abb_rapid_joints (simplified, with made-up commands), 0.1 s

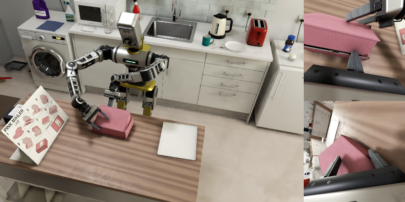R joints 90 32 -107 70 -29 48 -29, 554 -48 93, 5 80 -60, 62 -50 -61, 84. L joints 107 -3 -114 113 -125 81 123, 413 -59 98, 70 -2 -72, -3 -100 0, 0. Torso joints 434. Base. Camera 1682 557 1373, -73 -18 -65, -26 96 3
T_ROB_R: MoveAbsJ [89.6,32.1,-107.5,69.9,-29.3,48.2,-29.1], v10, fine, tool0;
T_ROB_R: g_MoveTo 84.1;
T_ROB_L: MoveAbsJ [106.8,-2.6,-114.3,112.8,-125.0,80.8,122.9], v10, fine, tool0;
T_ROB_L: g_MoveTo 0.0;
Set_torso [434.3];
Set_base [0.0,0.0,0.0];

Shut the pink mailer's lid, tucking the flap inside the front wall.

T_ROB_R: MoveAbsJ [89.6,32.1,-107.5,70.0,-29.2,48.2,-29.0], v10, fine, tool0;
T_ROB_R: g_MoveTo 83.9;
T_ROB_L: MoveAbsJ [106.2,-2.7,-115.1,111.7,-126.1,80.4,122.6], v80, fine, tool0;
